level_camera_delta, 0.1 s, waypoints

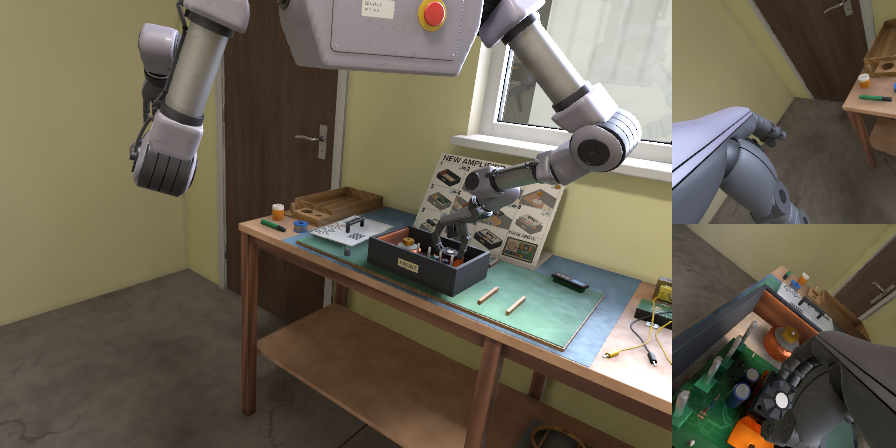R 338 459 1172, 1 100 1, -71 0 71, 46, tips 15 14 124, 23 75 125, 5 75 125, -12 43 56, -28 40 51. L -387 182 1131, 0 100 0, 33 0 -94, 96, tips 15 12 123, 26 -105 124, 5 -106 125, -16 -106 122, -40 -102 103. Base. Camera 536, 2 32 95, 100 -7 0

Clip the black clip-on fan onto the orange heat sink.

R502500500500499501487t500499500i500499500m500499500r500499500l500499500 L500500500t500500500i500500500m500500500 B500500500
